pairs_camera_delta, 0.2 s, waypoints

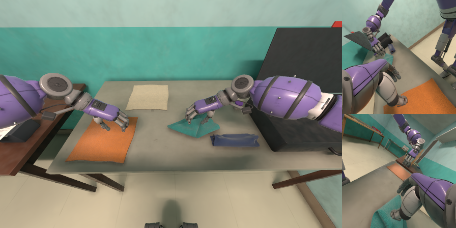R 116 34 519, -21 66 73, -98 -9 -20, 49, tips 15 15 124, 21 79 125, 4 79 125, -12 78 122. L -230 59 474, 2 66 76, -100 1 1, 50, tips 15 -15 124, 21 -79 125, 4 -79 125, -13 -80 122. Base. Head 0 49. Camera 519, 0 -66 -75

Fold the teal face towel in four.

R: position x=+60 y=-38 z=+33 rotation rx=+1.2 ry=+1.6 rz=-10.1 grip=-6 thumb thumb_x=+0 thumb_y=+2 thumb_z=+0 index index_x=+0 index_y=-3 index_z=+0 middle middle_x=+0 middle_y=-2 middle_z=+0 ring ring_x=+0 ring_y=-1 ring_z=+0 | L: position x=+0 y=+0 z=+0 grip=+1 thumb thumb_x=+0 thumb_y=+0 thumb_z=+0 index index_x=+0 index_y=+0 index_z=+0 middle middle_x=+0 middle_y=+0 middle_z=+0 ring ring_x=+0 ring_y=+0 ring_z=+0 | base forward=+0 left=+0 turn_left=+0.0 | head pan=+0.4 tilt=-0.3
